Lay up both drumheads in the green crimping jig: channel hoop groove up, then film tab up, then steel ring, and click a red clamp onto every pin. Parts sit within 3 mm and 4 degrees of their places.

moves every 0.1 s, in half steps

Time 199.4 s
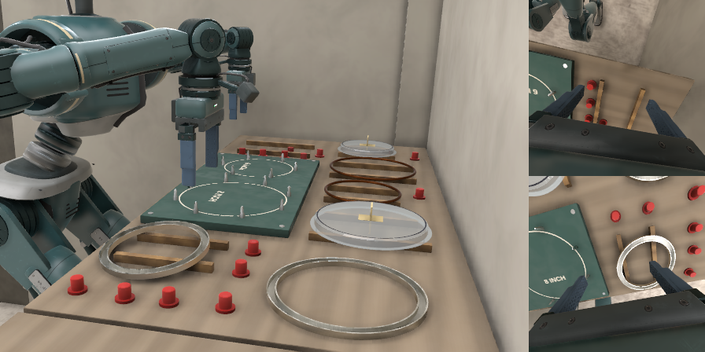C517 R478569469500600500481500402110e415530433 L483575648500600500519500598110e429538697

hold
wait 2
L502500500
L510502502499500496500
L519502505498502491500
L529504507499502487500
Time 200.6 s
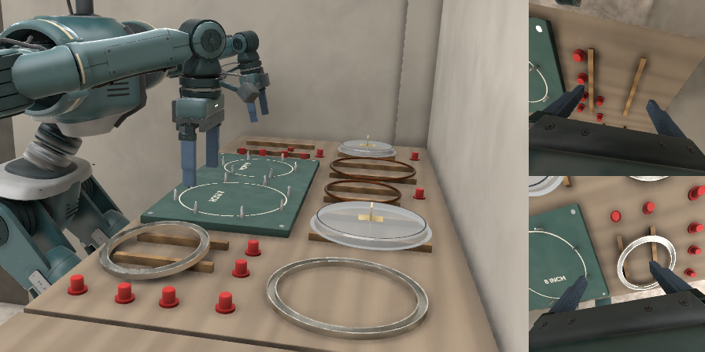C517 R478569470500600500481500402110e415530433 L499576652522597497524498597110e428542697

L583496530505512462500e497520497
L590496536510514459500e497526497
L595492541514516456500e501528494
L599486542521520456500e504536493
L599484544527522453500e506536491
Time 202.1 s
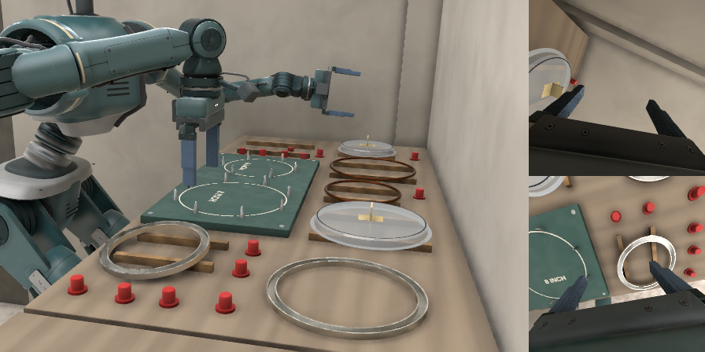C517 R479569470500600500481500402110e416530433 L570557660599509496510402519110e445565686

L553470379562544455500e557512466
L539478361566548456500
L525486348570552457500
L511498340572554457500
L495510339574556458500
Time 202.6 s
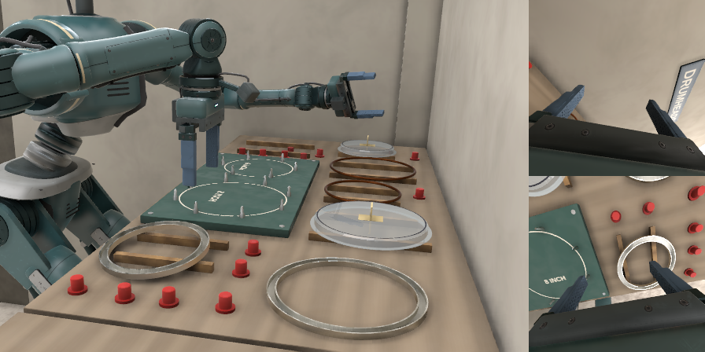C517 R479569470500600500481500402110e416530433 L579552620584486447461416461110e461565677

L481526346576558458500
L472542358579560461500
L465556379578560465500
L461564405580558467500
L460570435579556471500
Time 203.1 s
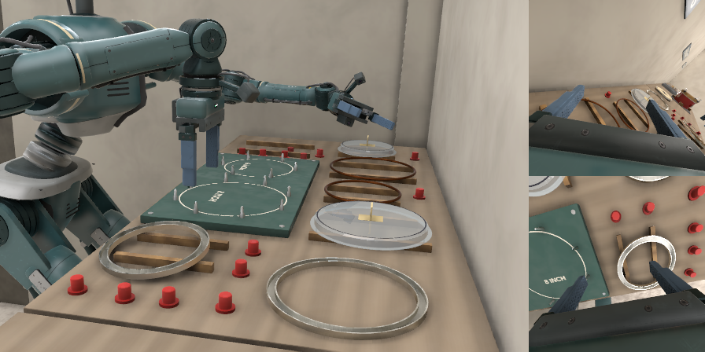C517 R478569470500600500481500402110e416530433 L570565588544516412416472453110e476557667

L463572465578554475500
L468570495576552481500e538442468
L476560523575548485500e532438470
L482548549573542488500e527440473
L486536567570536492500e522440476
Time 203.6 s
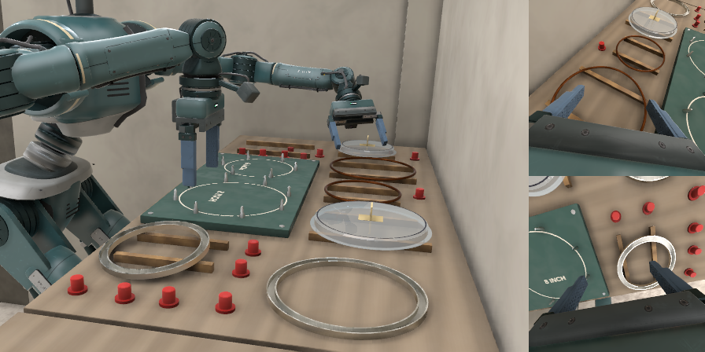C517 R478569470500600500481500402110e416530433 L563582592514569429401508489110e485543659

L493522581567532495500
L496504587562526498500
L497494592557520501500
L499482592553516502500
L498474586547512503500e508456483
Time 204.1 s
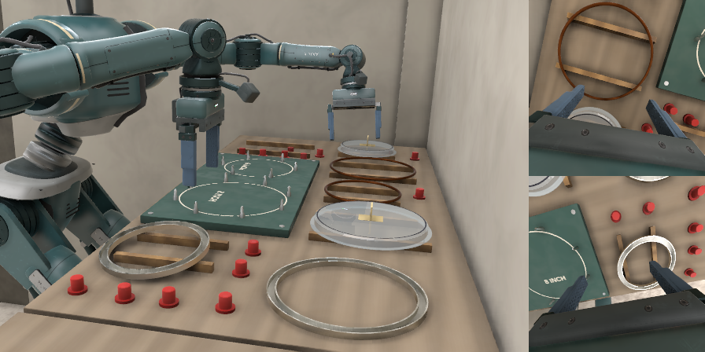C517 R478569470500600500481500402110e416530433 L563581615504596471401508514110e489530654

L499468576540508503500e503460486
L496468569534506504500e503464488
L497470557528504504500
L498474545522502503500
L497480532516502502500
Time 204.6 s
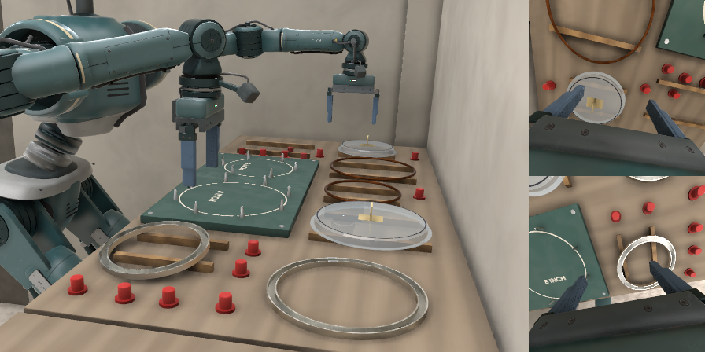C517 R478569470500600500481500402110e415530433 L562574630500600497402501520110e489522651

L497488520510500500500
hold
L500500502502500500500
hold
hold
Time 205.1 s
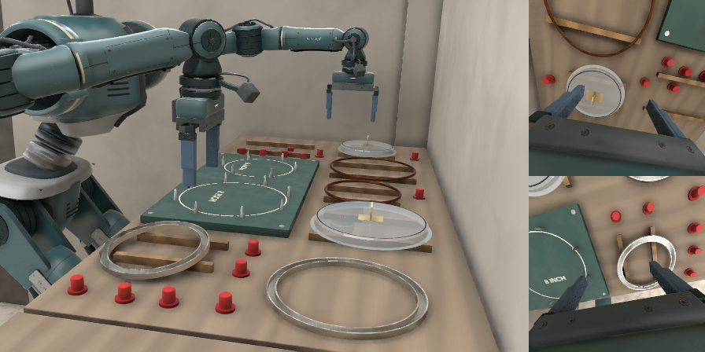C517 R478569470500600500481500402110e415530433 L562573632500600500402500520110e489520651

R487506501502500499460
R473514502505500495460
R449530500508500492460
R434544501511500488460
R434550503511502488460
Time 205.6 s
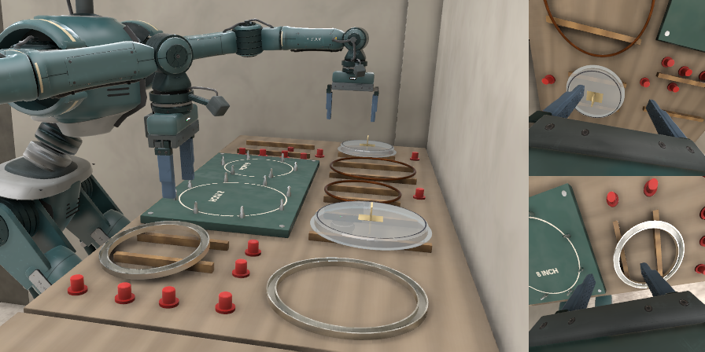C517 R467577470507600506481508402076e402532431 L562573632500600500402500520110e489520651

R448550504511502490460
R468540505505500495461
R487528503502498499500
R497514503
hold
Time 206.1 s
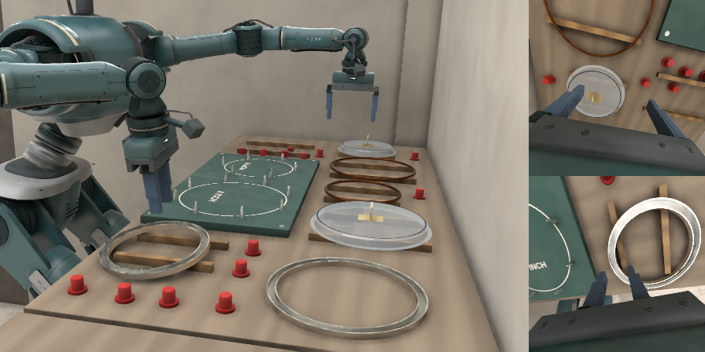C517 R462584471510599510481512403033e390532431 L562573632500600500402500520110e489520651

hold
hold
hold
R508508502
R516516504500502498500
R519532507498502500500
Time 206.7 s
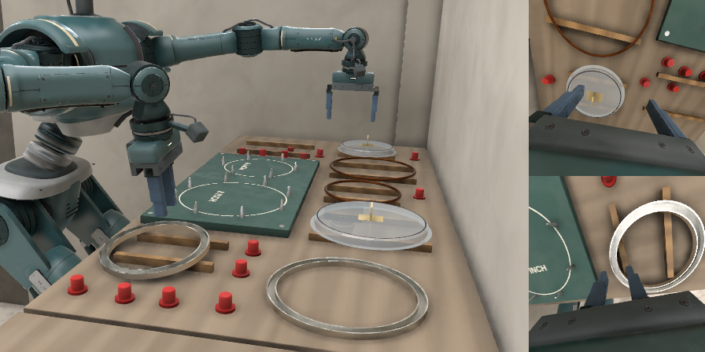C517 R464586471511599510480512403033e391533431 L562573632500600500402500520110e489520651

R519542508
R513540507
R506528501
R502514500
hold
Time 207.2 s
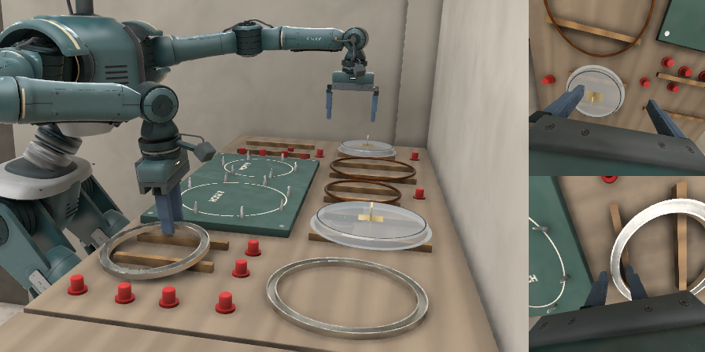C517 R466594472510599509480511403033e396534431 L562573632500600500402500520110e489520651

hold
hold
R500500500500500500468
hold
hold
hold
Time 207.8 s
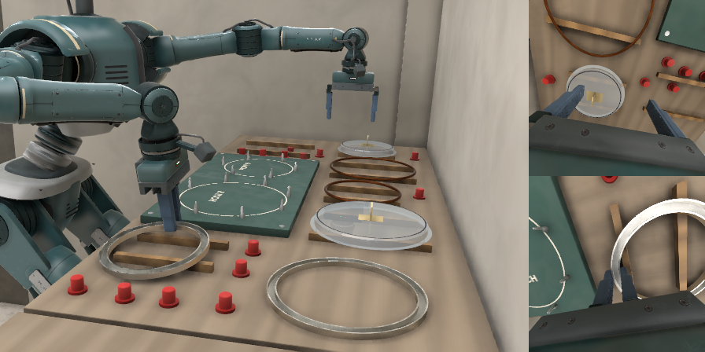C517 R466594472510599509480511403014e396534431 L562573632500600500402500520110e489520651

hold
hold
R500494500
R500482502
R502470511500498500500
R505462524500494500500
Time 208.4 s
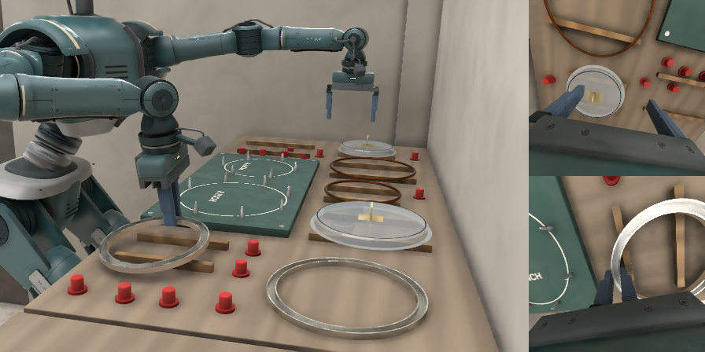C517 R466591473510599509481511403014e396534431 L562573632500600500402500520110e489520651

R509462549498488500500
R510468578498482501500
R514474600498476501500e598498511
R514480606498474501500e610492520
R514484608498474501500
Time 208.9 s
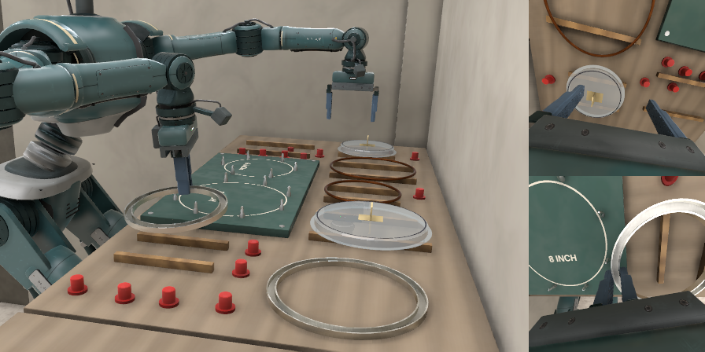C517 R469583493508599509497509400014e416533433 L562573632500600500402500520110e489520651

R516488608497474503500
R516488608498472501500
R516492608498472501500
R515494610498474501500
R515494610498474501500
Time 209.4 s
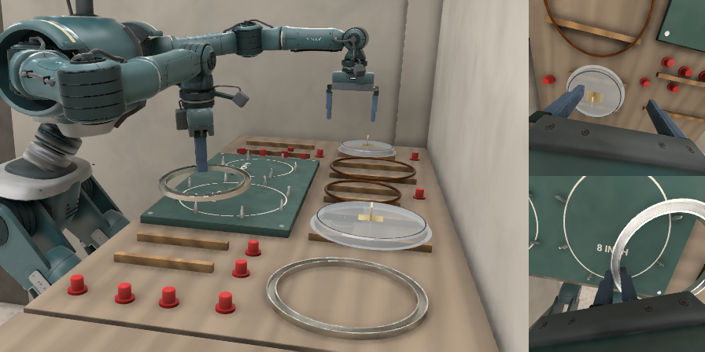C517 R473580522504600507521506402014e446533448 L562573632500600500402500520110e489521651

R515496610498474500500e590488589
R516498608498474500500
R516498608498474500500
R516500608498472501500
R516500608496472501500
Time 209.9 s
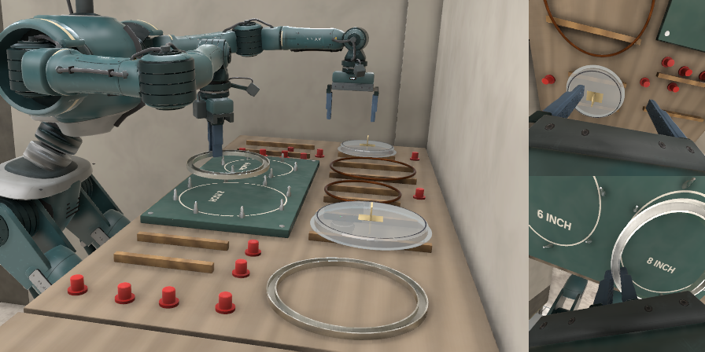C517 R478580551501600505544504410014e467531474 L562573632500600500402500520110e489520651

R516502608496474499500
R516504608499474498500
R516508608498474500500
R516510606496474499500
R517514605496474499500
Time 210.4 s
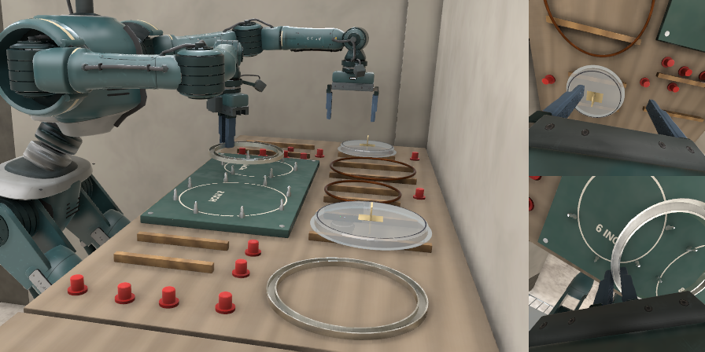C517 R482581579500600501564501423014e475530504 L562573632500600500402500520110e489520651

R517516592499476498500
R515520575499480498500
R510522552499486498500
R505520530
R503514513
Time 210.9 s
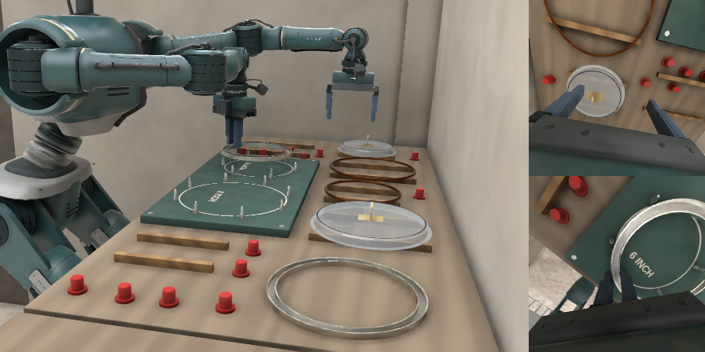C517 R485586597501600499575499434014e474532523 L562573632500600500402500520110e489520651

hold
R502502500500498500500
hold
hold
hold
R503508497
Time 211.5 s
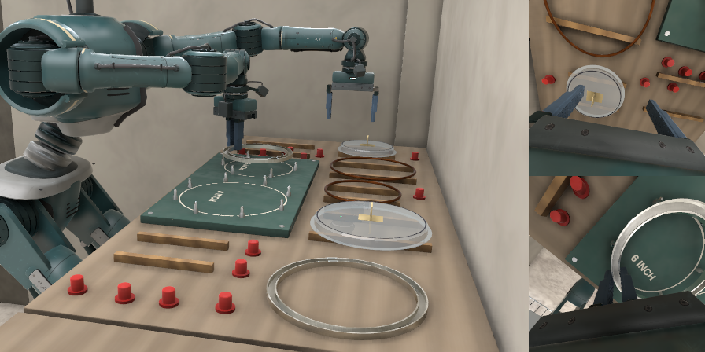C517 R485587597500600500576500435014e473533523 L562573632500600500402500520110e489520651

R505518495
R505528495
R502532499
R500530500
R500524500
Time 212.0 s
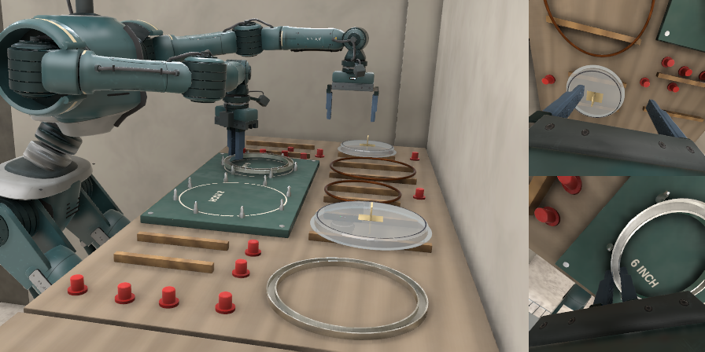C517 R486594596500600500576499435014e473536523 L562573632500600500402500520110e489520651

R500512500
R500504500
hold
hold
R500502500500500500518
hold
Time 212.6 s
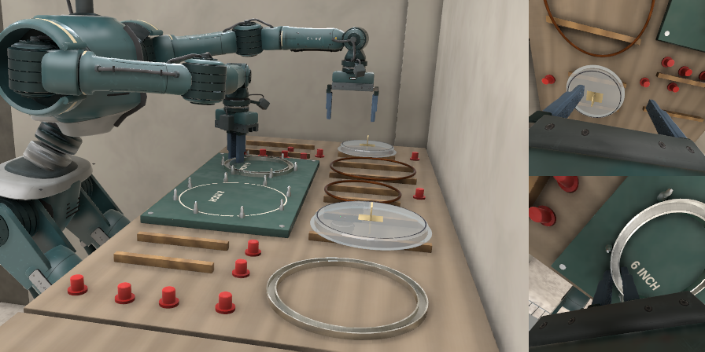C517 R486595596501600500576499435021e473536523 L562573632500600500402500520110e489520651

hold
L500500500
hold
hold
R497498503
R497488503
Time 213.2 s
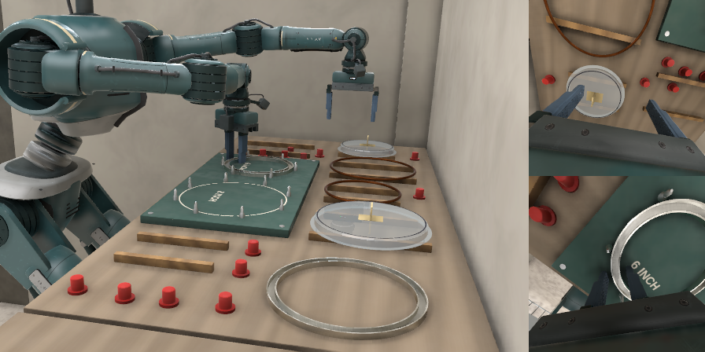C517 R486595596500600500576499435032e473536523 L562573632500600500402500520110e489520651

R500472502
R500458500
R500450498
R500448500
R502456500
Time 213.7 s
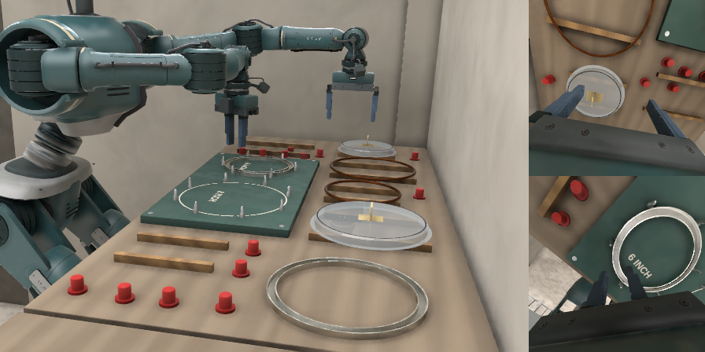C517 R486584596501600500576499435032e474531523 L562573632500600500402500520110e489520651

R500470500
R500484500
R500494500
hold
R500500500
hold
B504500500
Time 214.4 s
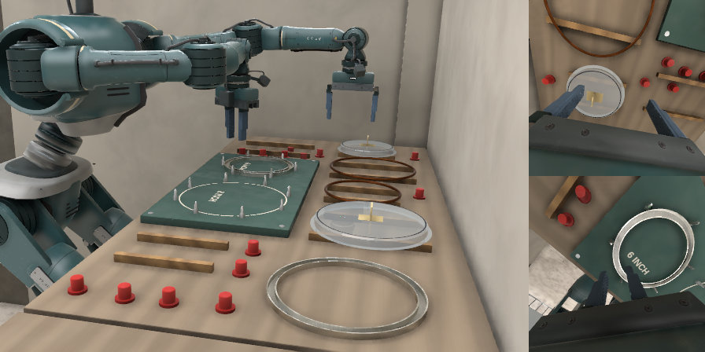C517 R486580596501600500576499435032e474529523 L562573632500600500402500520110e489520651

B516500500
B532501500
B546502500
B552502500
B550501500
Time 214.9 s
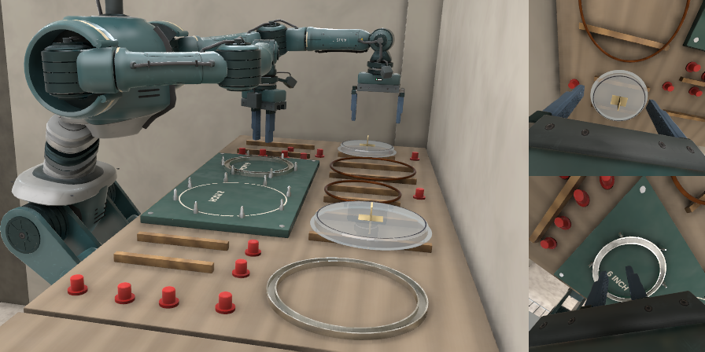C517 R506581593501600500576499435032e490529520 L582573629500600500402500520110e506520648

B541501500
B527501500
R498498501500500498500
hold
hold
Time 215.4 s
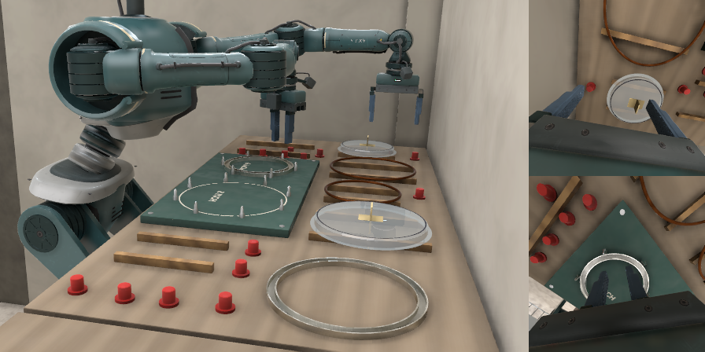C517 R514580592501600500576499435032e503529518 L591572627500600500402500520110e518520646

hold
hold
hold
R503498488500504500500 L500498500500500500460
R507496471500508500500 L500498500500500500460
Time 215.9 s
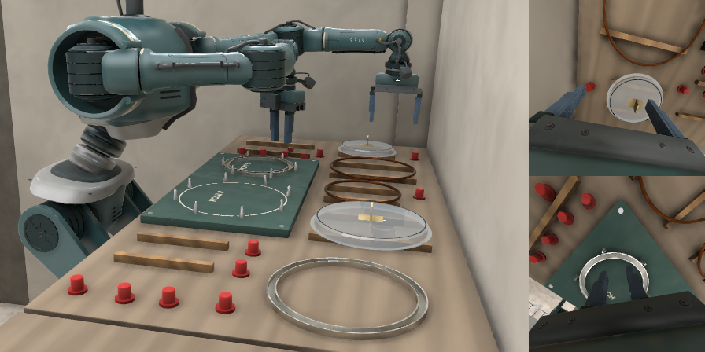C517 R515580591501600500575499433032e502529518 L591572628500600500402500520102e518520646

R515496444500516500500 L498498501500500500460
R521498421500524500500 L495496505500500500460
R525500401500530500500 L494498509500500500460
R527500393500534502500 L492498508500500500460
R528502391500534502500 L489500510500500500460
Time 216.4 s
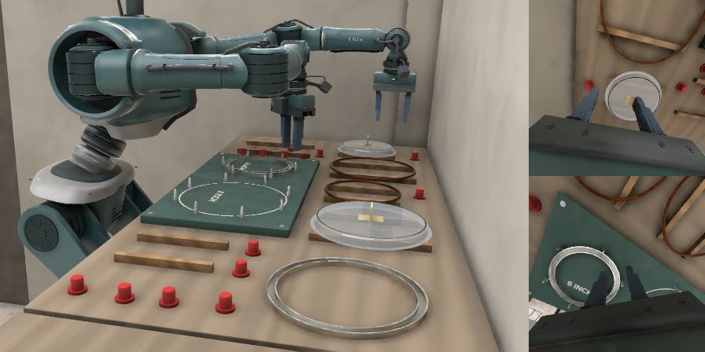C517 R521580567501600500556499417032e503528498 L589572629500600500402500520057e517520649

R528502391500534500500 L489500514500500500464
R528502391500534500500 L488502518
R528502391500534502500 L486504517
R528504391500532502500 L483506519
R528504391500532500500 L483506521
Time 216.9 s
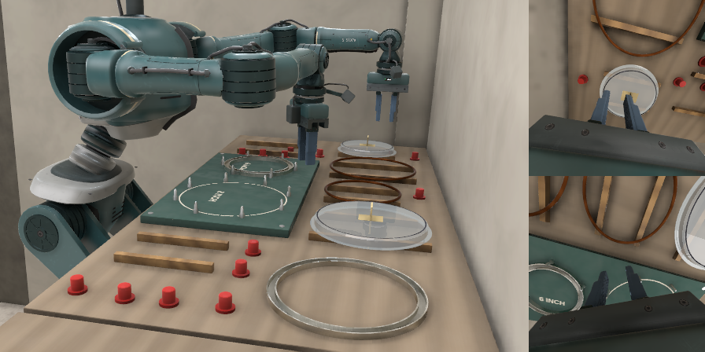C517 R528581539501600500529500404032e497529473 L585573634500600500402500520026e514520655

R528504391500534500500 L482508523
R528504389500534500500 L480510522
R528506391498534500500 L481510520
R528506391498534500500 L483510519
R529506392500534502500 L485510519
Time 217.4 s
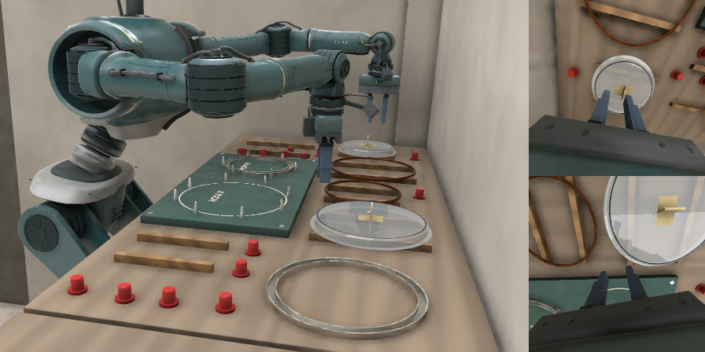C517 R534582513501600500501500400032e487531455 L581575639501600500402500520026e509521662

R530506390500532502500 L486512517
R528506389500532500500 L486512515
R528506391498534500500 L489512514
R528508391498534500500 L491512512
R528508391500534500500 L491512510
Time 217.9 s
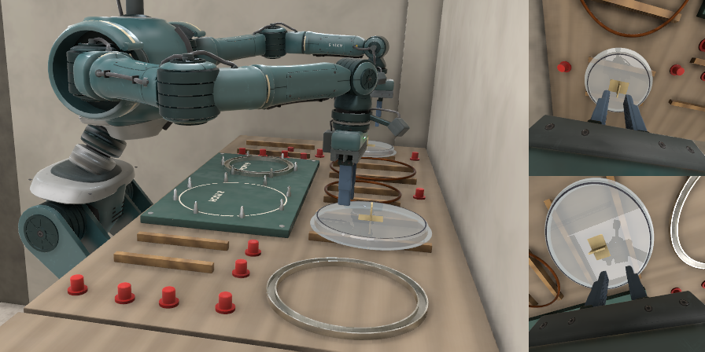C517 R542584482500600500468500405032e478532446 L578578643500600500402500520026e506522666

R528510389500534500500 L492512508
R528510391500534500500 L495510505
R527512395498532500500 L497510503
R526512397498530500500 L497508503
R523514411498526500500 L500506502
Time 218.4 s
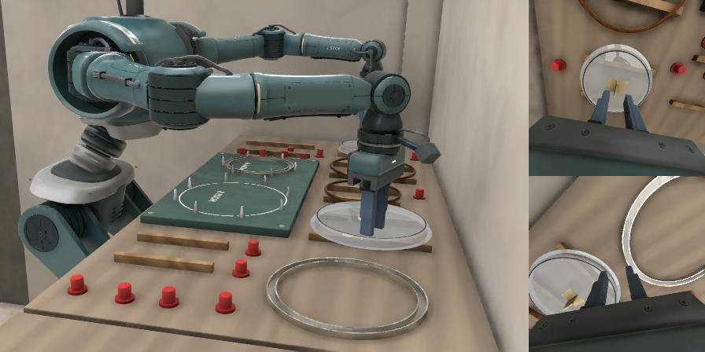C517 R549587454500600500442500418032e475533444 L577581644500600500402500520026e505523667

R518516430500522500500 L500506502
R513514454500514500500
R508512475498508500500 L500504500
R504506491
R501504496
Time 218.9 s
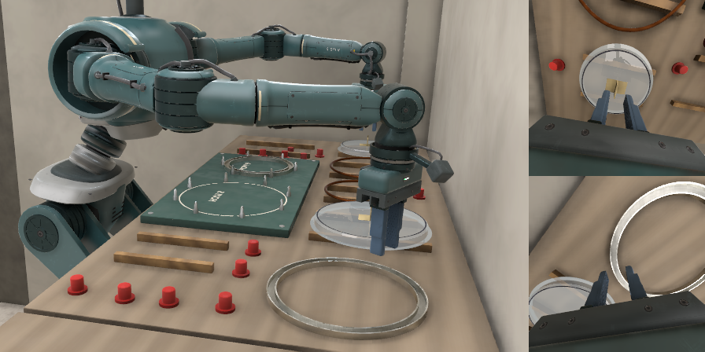C517 R551589445499600500435500424032e477534445 L577582644500600500402500520026e505524668

hold
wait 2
R501508502 L500508498500498502500
R503518505500502500500 L501520496
R503534505 L503534497
R501542502 L502540499
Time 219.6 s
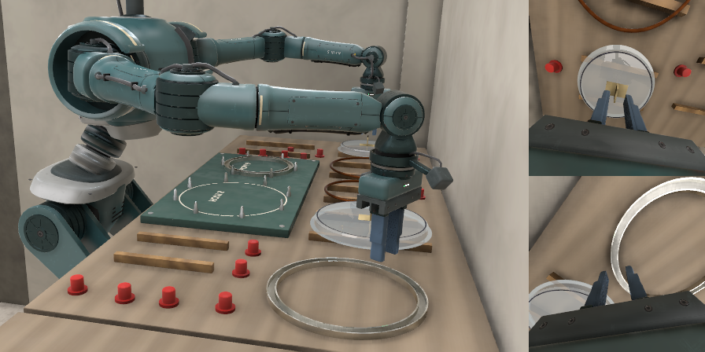C517 R552593446500600500434499425032e477536445 L577585643499600500402499519026e506525667

R501538502 L500536500
R502526500 L500528500
R500514500 L500514500498500500500
hold
hold
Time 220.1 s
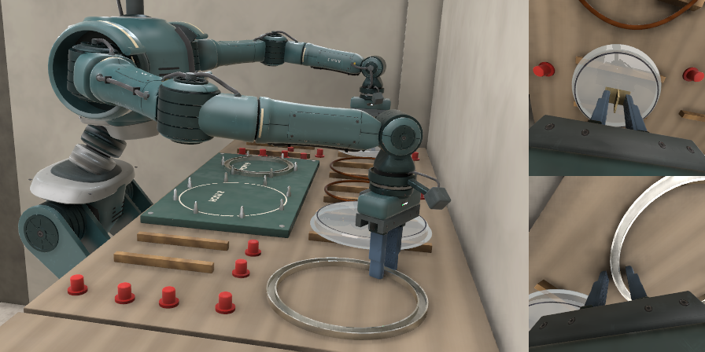C517 R552599446500600499434499425032e477539446 L577591643499600499402500519026e506527667

L500500500
R500500500502500500468 L500500500500500500474
hold
hold
hold
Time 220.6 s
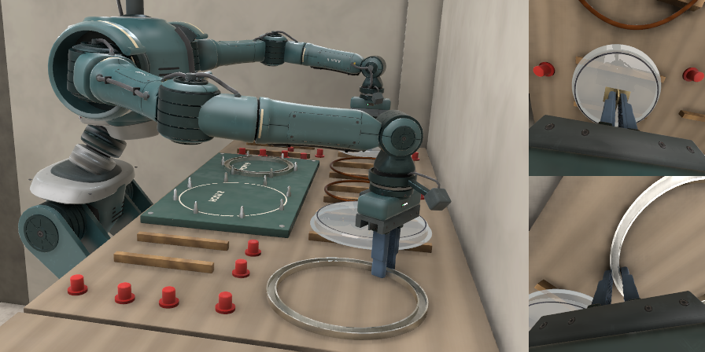C517 R552599446500600500434500425014e477539446 L577591643500600499402500519003e506528667

hold
hold
L500498500
R500490500 L500488500
R500480502 L498478500
R496466509500504500500 L491472494
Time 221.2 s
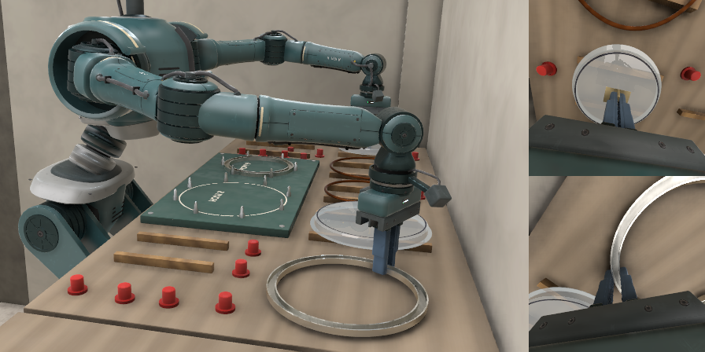C517 R552597446500600500434500425013e477538446 L577589643500600499402500519002e506527667

R489456520500508500500 L479474485
R478454542500518500500e481476483 L456476467
R467460562500526500500e476478480 L438478450
R460468575500532500500e478482480 L423482441
R457476576500532500500 L419486436e474492523
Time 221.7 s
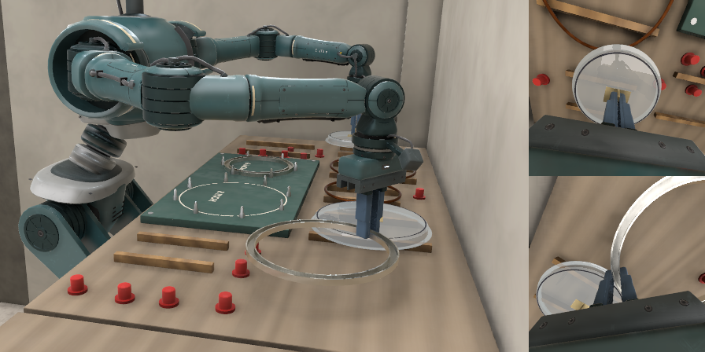C517 R546587458500600500422500438013e473533442 L564583634500600500402500519002e500524673

R457480576500532500500 L417488435
R459482579502534500500 L415488433
R459486579501534502500 L415492435
R459486579502534500500 L417492433500500502500
R457490578502532500500 L417494433
